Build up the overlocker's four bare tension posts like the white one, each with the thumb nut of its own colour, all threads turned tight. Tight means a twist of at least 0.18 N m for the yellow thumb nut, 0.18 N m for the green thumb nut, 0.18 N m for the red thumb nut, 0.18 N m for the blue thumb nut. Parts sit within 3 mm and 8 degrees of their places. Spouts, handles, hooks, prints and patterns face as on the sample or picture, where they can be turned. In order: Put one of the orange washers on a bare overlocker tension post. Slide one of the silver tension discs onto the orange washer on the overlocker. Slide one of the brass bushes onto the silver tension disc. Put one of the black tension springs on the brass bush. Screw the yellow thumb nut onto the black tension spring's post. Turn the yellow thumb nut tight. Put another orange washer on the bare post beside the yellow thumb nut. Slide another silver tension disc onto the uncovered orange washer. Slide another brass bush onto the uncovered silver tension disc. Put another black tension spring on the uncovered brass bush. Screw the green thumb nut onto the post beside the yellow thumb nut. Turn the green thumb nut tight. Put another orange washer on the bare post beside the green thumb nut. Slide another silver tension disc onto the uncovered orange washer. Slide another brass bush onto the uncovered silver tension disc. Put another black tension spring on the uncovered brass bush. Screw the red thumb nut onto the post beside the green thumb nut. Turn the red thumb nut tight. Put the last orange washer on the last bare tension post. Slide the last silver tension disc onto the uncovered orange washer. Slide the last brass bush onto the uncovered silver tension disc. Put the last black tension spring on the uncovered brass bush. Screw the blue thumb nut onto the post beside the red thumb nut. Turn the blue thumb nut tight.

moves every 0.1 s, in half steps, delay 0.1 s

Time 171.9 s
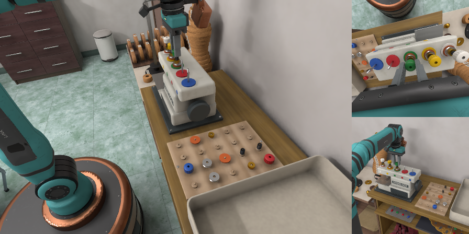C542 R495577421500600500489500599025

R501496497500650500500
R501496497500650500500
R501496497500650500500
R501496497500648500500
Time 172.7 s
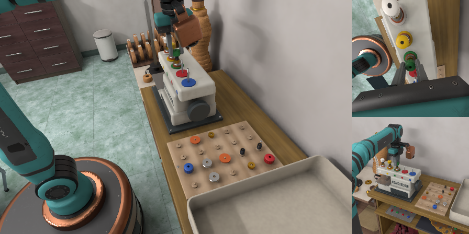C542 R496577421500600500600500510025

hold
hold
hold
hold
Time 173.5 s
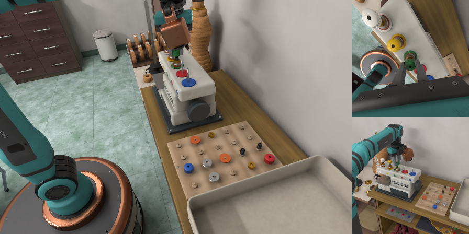C542 R496577421500600500599500483025

R500496500500564500500
R500496500500548500500
hold
R499496498500516500504
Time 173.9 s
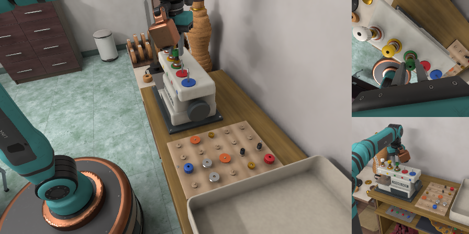C542 R496577421500600500591500458025

hold
hold
hold
hold
hold
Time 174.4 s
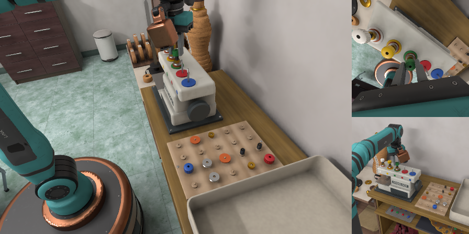C542 R496577421500600500590500456025

R500496500500504500510
R500496500500504500509
hold
R497498499
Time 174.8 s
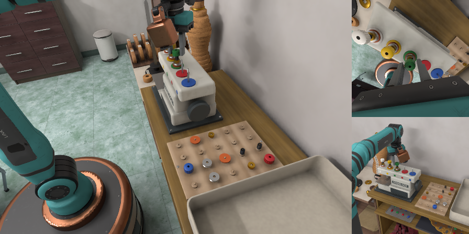C542 R496577421500600500589500454034

hold
hold
R497492499
R497480499
R503466490499498498500
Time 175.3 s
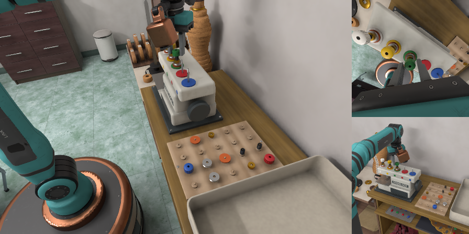C542 R496576421500600500589500454034

R510452475499494498500
R521452448500480500500
R534462418500460500500
R545480395500442500509
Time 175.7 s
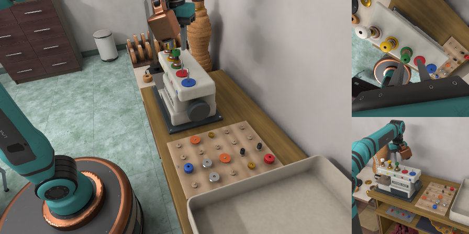C542 R499569414500600500593500462034

R549498382500428500500
R551516377500420500500
R551528377499416498500
R551540377499414498500
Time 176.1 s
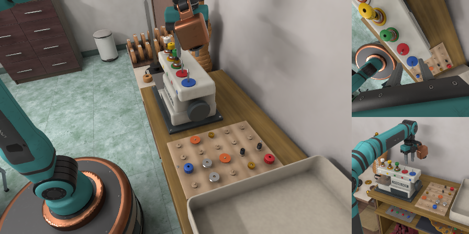C542 R507571395499600501600501503043

R549550382497414499500
R546560386497414499500
R545570390497414499500
R543578395499414498500
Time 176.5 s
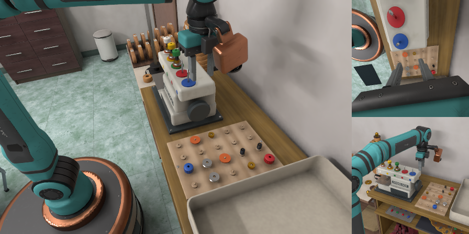C542 R515580377499600500587500549043

R541586400499416498500
R539594407499416498500
R537600414499414498500
R531606421499414498500
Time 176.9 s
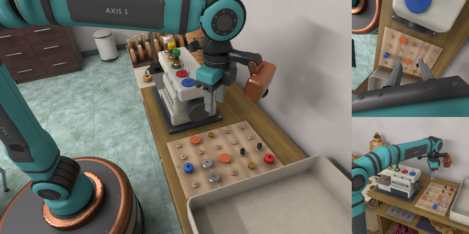C542 R522594361500600500555500583043

R529610428499414498500
R523612439499422498500
R518610451499436498500
R512598464498454501500
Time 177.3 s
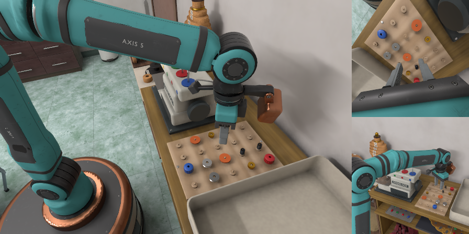C542 R527613351500600500514500599043

R507574478
R503548490500488500500
hold
R497508499499498498500
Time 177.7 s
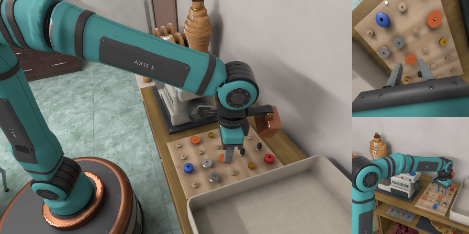C542 R528623348500600500502500600043

hold
R498498501
hold
hold
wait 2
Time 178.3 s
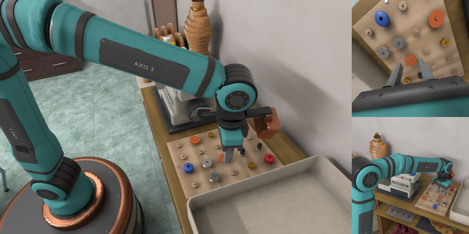C542 R528623348500600500502500600043

R497496503
hold
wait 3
R498502501
R498508501
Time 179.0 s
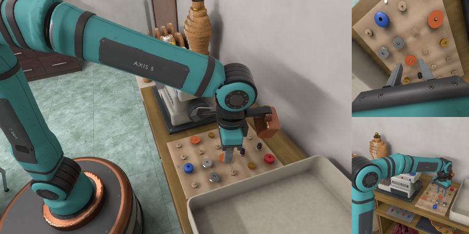C542 R528623348500600500502500600043

R498518501
R498524501
R498524501
R498520501
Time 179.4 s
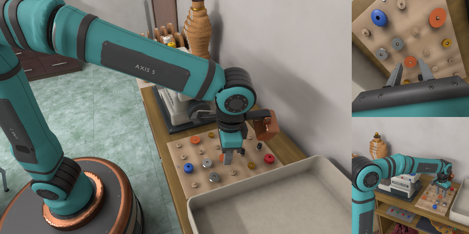C542 R528627348500600500502500600043

hold
hold
hold
R496498501500500500460
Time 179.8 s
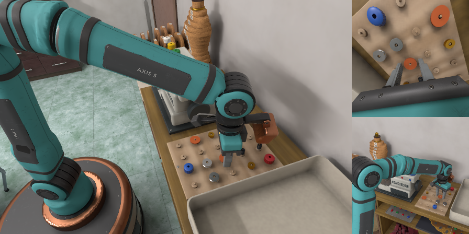C542 R528629348500600500502500600043

R496498501500500500460
R498498501500500500468
hold
R498496501
R498484501
R496466501
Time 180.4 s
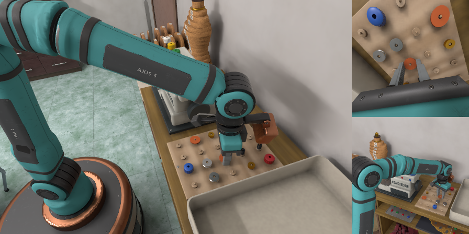C542 R528629348500600500502500600031

R491436512500498500500
R485408524500496500500
R478386540500492500500
R472374553500488500500
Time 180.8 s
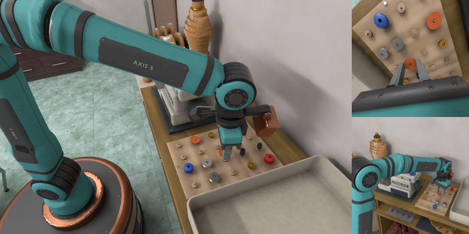C542 R527619350500600500501500600031

R468374565500486500500
R464374570500484500500
R460378578500484500500
R457382581502484499500
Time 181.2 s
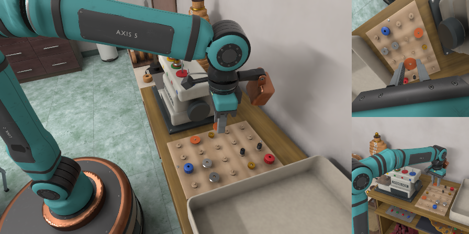C542 R522599360500600499493501600031

R455388588503484501500
R453394594503484501500
R449404599501484502500
R447414606500484500500
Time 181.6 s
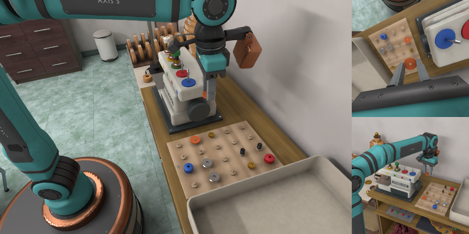C542 R516581375500600500484500599031

R441428615500484500500
R441446619500486500500
R440474617502486499500
R444500610503488501500
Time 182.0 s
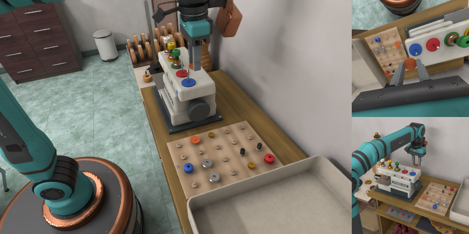C542 R507570393500600499475501597031

R458520583
R473528554
R484522527
R491512512500500500500
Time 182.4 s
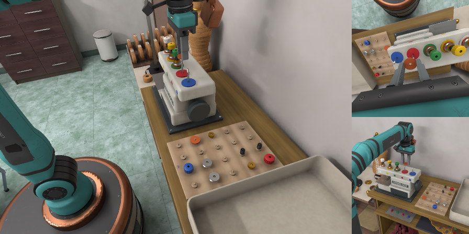C542 R501573406500600500471500596031

hold
R498500501
hold
hold
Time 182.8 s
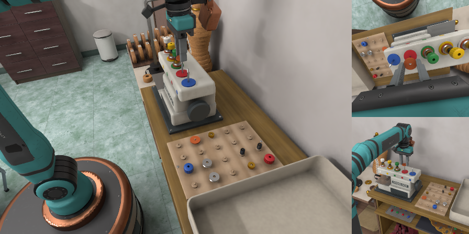C542 R500574407500600500471500596031

hold
hold
R497498499
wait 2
R499502498
R500506500
R500510500
R500514500
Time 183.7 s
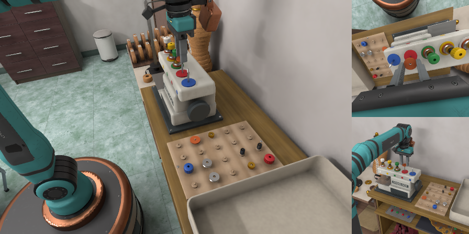C542 R500575406500600500471500596031

R497522499
R497534499
R497546499
R497552499
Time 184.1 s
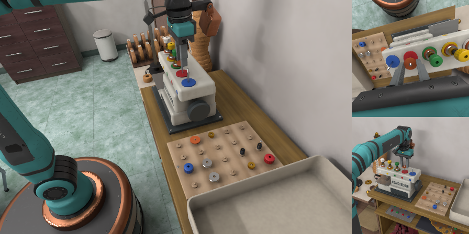C542 R500580406500600500471500596031

R497546499
R497534499
R498518501
R498508501500500500510
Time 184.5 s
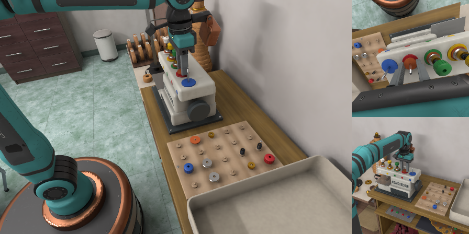C542 R500587406500600500471500596031

hold
hold
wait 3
R497484499
R497468499
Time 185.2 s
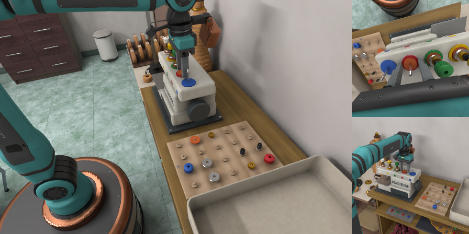C542 R500587406500600500471500596041

R497440499
R498422494
R505420473
R511434443500500500496
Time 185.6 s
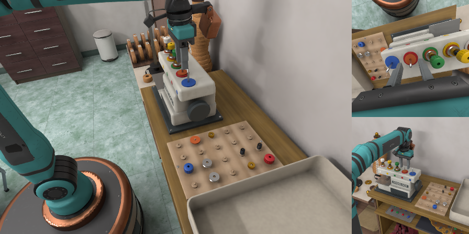C542 R500577405500600500471500596041

R520456408
R525476380
R526500365
R526522361
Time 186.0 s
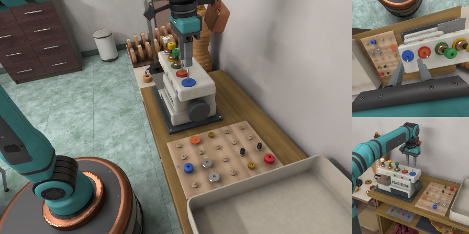C542 R504572389500600500471500596037

R526544365
R526562372
R525578380
R523592387
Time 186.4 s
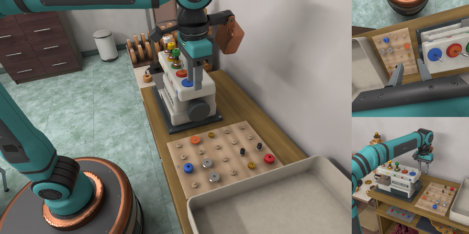C542 R509580368500600501471499596037

R521604399
R518614408
R514622421
R512628432
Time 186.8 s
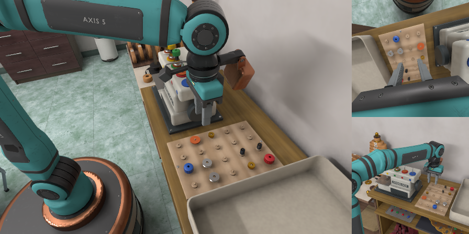C542 R513598353500600500471500596037

R509628443
R506622457
R502598471
R501570485
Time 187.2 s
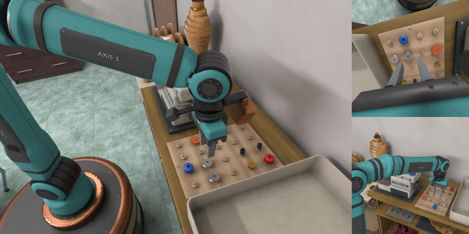C542 R514618345499600500471500596037

R500538494
R497518499
hold
hold
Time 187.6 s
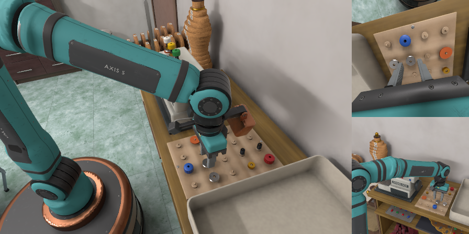C542 R514623344500600500471500596037

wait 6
R498500501
R498506501
R497516503
R497524503
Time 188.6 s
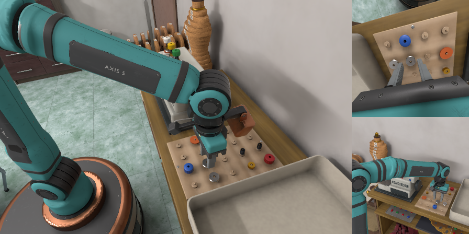C542 R514624344500600500471500596037

R498524501
R498520501
hold
hold
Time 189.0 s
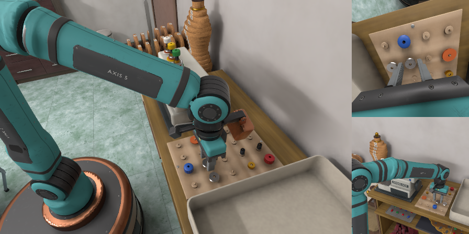C542 R514628344500600500471500596037

R498500501
R498498501500500500463
hold
hold
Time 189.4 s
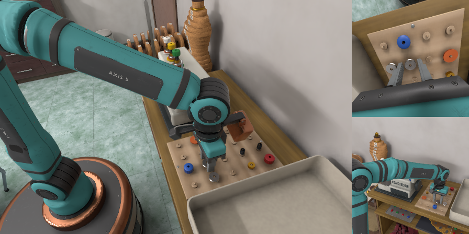C542 R514629344500600500471500596027

hold
R498494501
R498484501
R496466501
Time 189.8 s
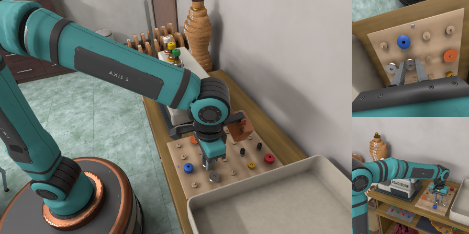C542 R514628344500600500471500596026

R494436513
R492408526
R488388543
R486376556
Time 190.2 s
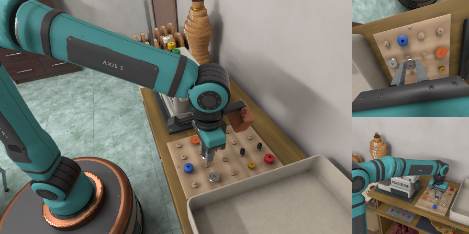C542 R514616347500600500471500596026

R482374568
R480376575
R479378582
R476382587
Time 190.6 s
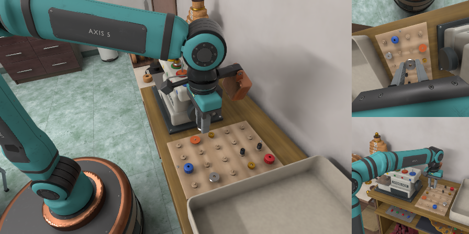C542 R511596359500600499471500596026

R476388594
R475394601
R473404608
R471412615
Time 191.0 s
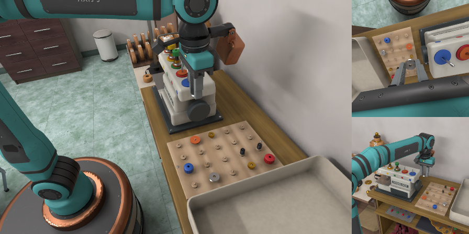C542 R508579374500600499471501596026

R469428622
R468444629
R470474628502500499500
R471500619
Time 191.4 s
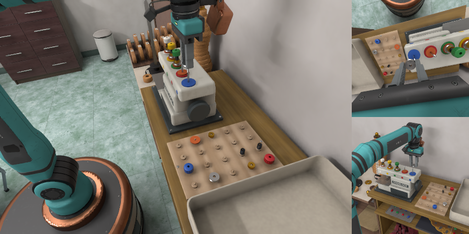C542 R503570394500600499471501596026

R477520589
R485528559
R491522529
hold
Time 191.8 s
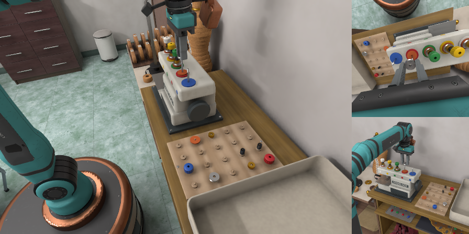C542 R500573406500600500471500596026

hold
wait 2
R498502501
R498506501
R498510501
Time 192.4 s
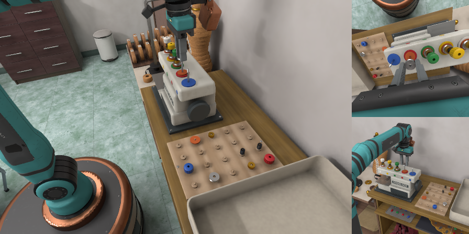C542 R500574407500600500471500596026

R500512500
R497520499
R497530499
R497540499
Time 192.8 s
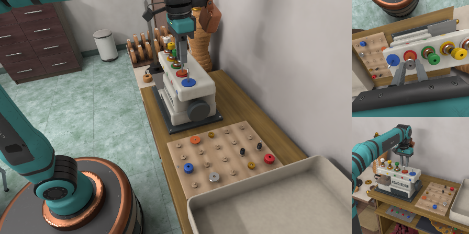C542 R500577407500600500471500596026

R497546499
R498542501
R497532499
R498518501
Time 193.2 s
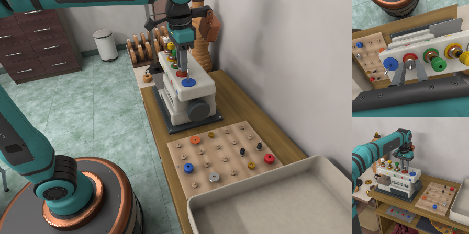C542 R500584407500600500471500596026

R497508499500500500510
R497502499500500500508
hold
hold
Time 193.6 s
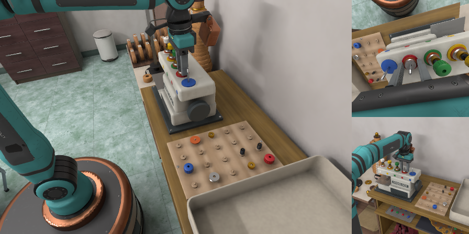C542 R500586406500600500471500596034

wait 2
R498484501
R498468501
R500440500
R501422496
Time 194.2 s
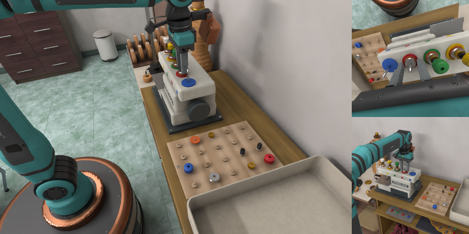C542 R500582407500600500471500596034

R513420478
R528434454500498500495
R548462425500496500500
R563488403500494500500
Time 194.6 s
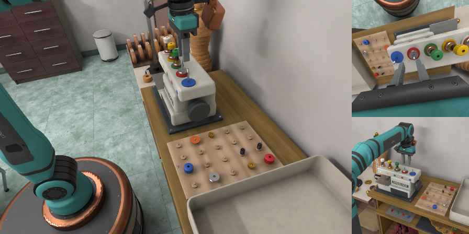C542 R504572401500600500470500595029

R571514391500492500500
R574532388500490500500
R573548389497490499500
R571558391497490499500
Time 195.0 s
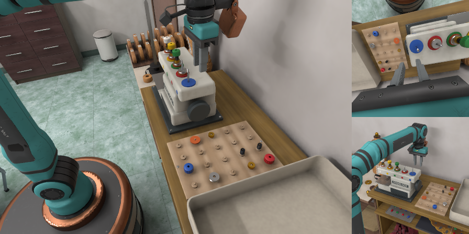C542 R516576384500600501466499594029

R566568395497490499500
R565574398499490498500
R563580403499490498500
R562584405499490498500
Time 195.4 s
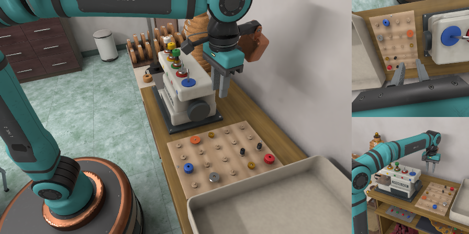C542 R527587367500600500461500592029

R560588408498492501500
R557594411498492501500
R554598415500490500500
R552600420499490498500
